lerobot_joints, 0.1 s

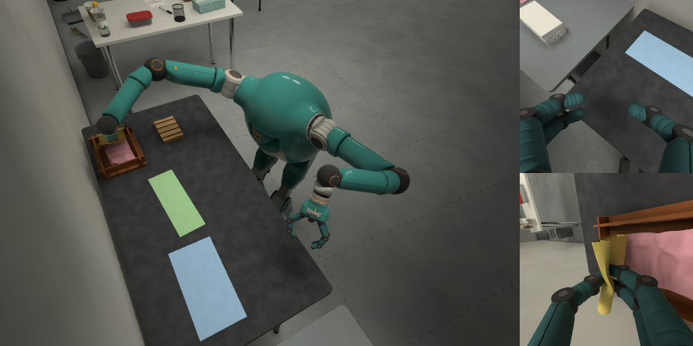R joints 141 71 -127 69 -91 98 130, 565 -531 126, -24 -64 -73, 30 67 -68, 0, tips 0 -7 147, 12 5 147, -12 5 148. L joints 21 95 38 122 -101 88 -41, 498 422 189, 57 12 -82, 20 -98 0, 56, tips 0 37 134, 12 -36 136, -12 -36 136. Torso joints 317. Base. Camera 986 576 1136, -51 -36 -78, -62 79 4
{"right_j1.pos": 141.2, "right_j2.pos": 71.3, "right_j3.pos": -127.4, "right_j4.pos": 68.8, "right_j5.pos": -90.8, "right_j6.pos": 97.9, "right_j7.pos": 129.7, "right_grip.pos": 0, "right_thumb_x.pos": 0.0, "right_thumb_y.pos": -7.4, "right_thumb_z.pos": 146.6, "right_index_x.pos": 11.5, "right_index_y.pos": 4.7, "right_index_z.pos": 147.2, "right_middle_x.pos": -11.5, "right_middle_y.pos": 5.0, "right_middle_z.pos": 148.2, "left_j1.pos": 21.0, "left_j2.pos": 95.1, "left_j3.pos": 37.7, "left_j4.pos": 121.5, "left_j5.pos": -101.0, "left_j6.pos": 87.9, "left_j7.pos": -41.0, "left_grip.pos": 44, "left_thumb_x.pos": 0.0, "left_thumb_y.pos": 36.7, "left_thumb_z.pos": 134.4, "left_index_x.pos": 11.5, "left_index_y.pos": -36.3, "left_index_z.pos": 136.0, "left_middle_x.pos": -11.5, "left_middle_y.pos": -35.7, "left_middle_z.pos": 135.7, "t1.pos": 316.9, "forward.pos": 0.0, "left.pos": 0.0, "turn_left.pos": 0.0}

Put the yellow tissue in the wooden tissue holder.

{"right_j1.pos": 138.6, "right_j2.pos": 68.2, "right_j3.pos": -125.7, "right_j4.pos": 67.9, "right_j5.pos": -89.1, "right_j6.pos": 96.9, "right_j7.pos": 132.5, "right_grip.pos": 0, "right_thumb_x.pos": 0.0, "right_thumb_y.pos": 8.9, "right_thumb_z.pos": 138.8, "right_index_x.pos": 11.5, "right_index_y.pos": -7.0, "right_index_z.pos": 141.6, "right_middle_x.pos": -11.5, "right_middle_y.pos": -9.9, "right_middle_z.pos": 141.4, "left_j1.pos": 21.0, "left_j2.pos": 95.1, "left_j3.pos": 37.7, "left_j4.pos": 121.6, "left_j5.pos": -101.0, "left_j6.pos": 87.9, "left_j7.pos": -41.0, "left_grip.pos": 44, "left_thumb_x.pos": 0.0, "left_thumb_y.pos": 37.6, "left_thumb_z.pos": 134.3, "left_index_x.pos": 11.5, "left_index_y.pos": -36.0, "left_index_z.pos": 135.4, "left_middle_x.pos": -11.5, "left_middle_y.pos": -35.9, "left_middle_z.pos": 135.8, "t1.pos": 316.9, "forward.pos": -0.1, "left.pos": -0.1, "turn_left.pos": 0.0}
